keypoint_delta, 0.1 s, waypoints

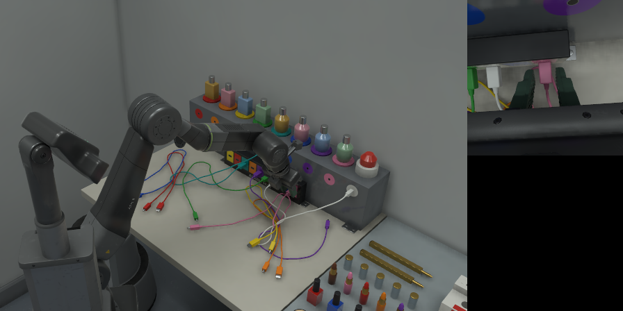R 194 1013 1335, 32 89 33, 73 0 -69, 27. Base. Camera 1068, 1 55 83, 100 -2 0

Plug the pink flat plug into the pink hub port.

R500499498499500502499500502 B500500500
